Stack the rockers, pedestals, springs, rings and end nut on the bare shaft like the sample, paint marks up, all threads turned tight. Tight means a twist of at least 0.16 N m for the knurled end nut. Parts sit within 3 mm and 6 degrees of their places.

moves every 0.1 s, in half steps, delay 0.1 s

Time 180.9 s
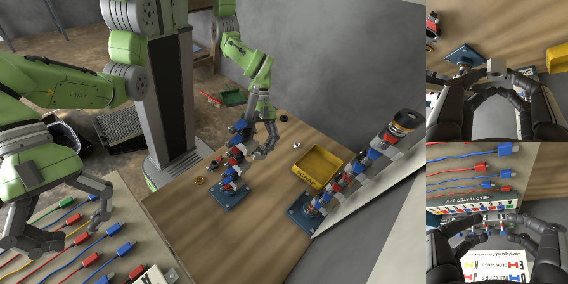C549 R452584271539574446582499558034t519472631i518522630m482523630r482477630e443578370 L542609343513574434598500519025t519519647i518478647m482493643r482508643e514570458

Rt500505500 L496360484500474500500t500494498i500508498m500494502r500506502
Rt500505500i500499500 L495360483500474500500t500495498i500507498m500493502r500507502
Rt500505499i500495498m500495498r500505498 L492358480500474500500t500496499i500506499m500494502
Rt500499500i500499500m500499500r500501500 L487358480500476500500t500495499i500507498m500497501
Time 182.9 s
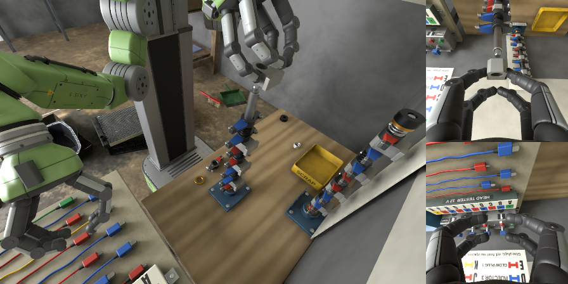C549 R452584271539574446582499558027t519478630i518521630m482521631r482479631e443577370 L523535319546573449574500567025t519520647i518479647m482492643r482509643e508542405

L500522508490500493500i500506498m500493502r500507502
L501522507
L501522504t499493498i500510497m500501500r500499500
L500522503t499490497i500516495m500507498r500493498
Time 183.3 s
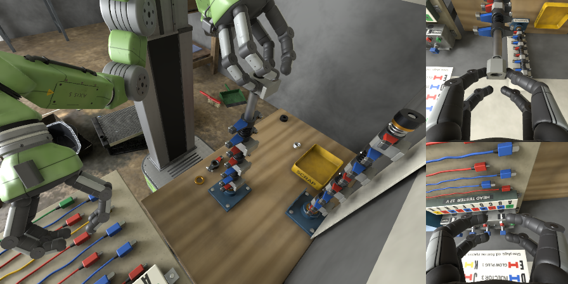C549 R452584271539574446582499558027t519478630i518521630m482521631r482479631e443577370 L523540319548570446574501567026t519520647i518478647m482486645r482515645e508547409

L500526503t500486495i500521492m500512495r500488495
L500532503t500487495i500519493m500509496r500491496
L500544503t500490496i500515495m500502499r500498499
L501554504t500492497i500512496m500497501r500503501
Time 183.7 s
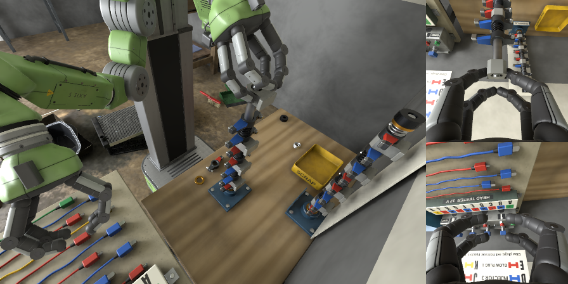C549 R452584271539574446582499558027t519478630i518521630m482521631r482479631e443577370 L523546319548570447574500567024t518519647i518479646m482494642r482507642e508550410

L501552504500502500500t500493498i500511497m500495502r500505502
L500540503
L501520501t500492498m500499501r500501501
L500506503t500491497i500513496m500501500r500499500
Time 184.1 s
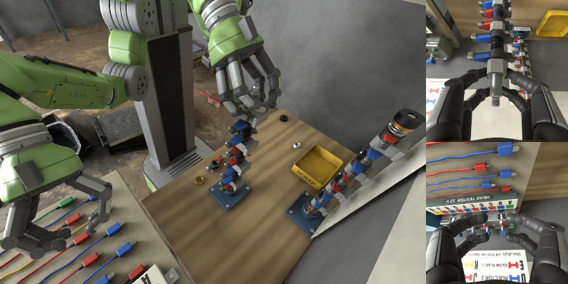C549 R452584271539574446582499558027t519478630i518521630m482521631r482479631e443577370 L523555319547570446575500566025t518520647i518478647m482490644r482511644e509555414

hold
R500498503 Lt500492498i500511497m500499500r500501500
Lt500494498i500509497
Lt500497499i500504499m500499500r500501500
